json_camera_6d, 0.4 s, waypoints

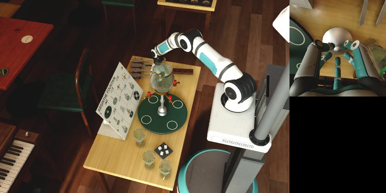R 98 -138 2067, 5 62 78, 86 -43 29, 36, tips 0 -26 147, 24 -8 146, 15 21 146, -15 21 147, -24 -8 146. Base. Camera 1609, -5 -62 -78
{"arm": {"position": [0.098, -0.138, 2.067], "rotation": [-0.515, -0.655, 0.553, 0.856, -0.431, 0.286], "gripper": 0.036, "thumb": [0.000, -0.026, 0.147], "index": [0.024, -0.008, 0.146], "middle": [0.015, 0.021, 0.146], "ring": [-0.015, 0.021, 0.147], "little": [-0.024, -0.008, 0.146]}, "base": [0.000, 0.000, 0.000]}

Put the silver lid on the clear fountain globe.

{"arm": {"position": [0.099, -0.124, 2.085], "rotation": [-0.515, -0.650, 0.560, 0.856, -0.428, 0.290], "gripper": 0.036, "thumb": [0.000, -0.026, 0.147], "index": [0.025, -0.008, 0.146], "middle": [0.015, 0.021, 0.146], "ring": [-0.015, 0.021, 0.146], "little": [-0.025, -0.008, 0.146]}, "base": [0.000, 0.000, 0.000]}
